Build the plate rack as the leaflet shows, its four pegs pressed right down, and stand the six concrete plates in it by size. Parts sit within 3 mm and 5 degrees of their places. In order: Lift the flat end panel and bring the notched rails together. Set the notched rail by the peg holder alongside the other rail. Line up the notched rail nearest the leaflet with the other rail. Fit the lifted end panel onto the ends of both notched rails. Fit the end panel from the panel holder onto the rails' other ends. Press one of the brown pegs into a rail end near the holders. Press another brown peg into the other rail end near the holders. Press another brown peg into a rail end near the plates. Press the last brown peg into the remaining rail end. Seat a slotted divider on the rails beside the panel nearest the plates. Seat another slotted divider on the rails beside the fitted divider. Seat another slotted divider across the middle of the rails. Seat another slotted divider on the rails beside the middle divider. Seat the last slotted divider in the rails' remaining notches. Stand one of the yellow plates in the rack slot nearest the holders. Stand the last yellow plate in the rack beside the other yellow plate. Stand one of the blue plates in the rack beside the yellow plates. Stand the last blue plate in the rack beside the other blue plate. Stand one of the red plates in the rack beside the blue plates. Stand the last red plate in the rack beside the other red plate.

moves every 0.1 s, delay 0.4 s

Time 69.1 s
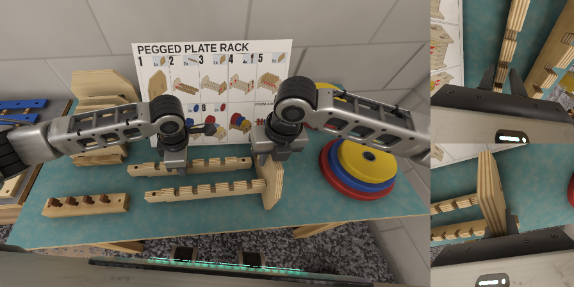C556 R531611308500600500600500509015e598561281 L475626311500600500508500400033e407569288 E504556

hold
hold
hold
hold
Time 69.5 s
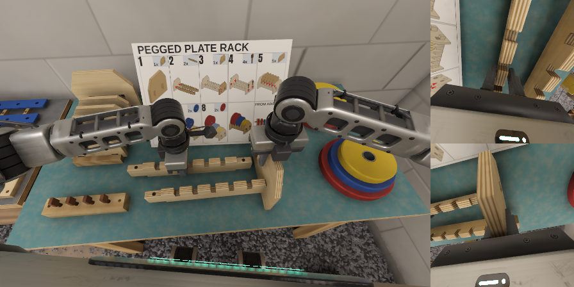C556 R531611308500600500600500509015e598561281 L475626311500600500508500400018e407569288 E504556

L501492504
L502485508
L504484511500499500500
L504488512
L502493508
L501497503
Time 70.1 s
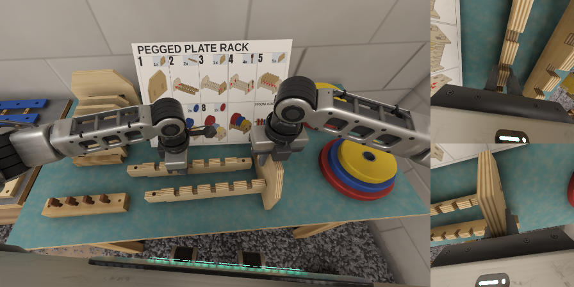C556 R531611308500600500600500509015e598561281 L475623312500600500508500400018e407568289 E504556

hold
hold
hold
L501500500
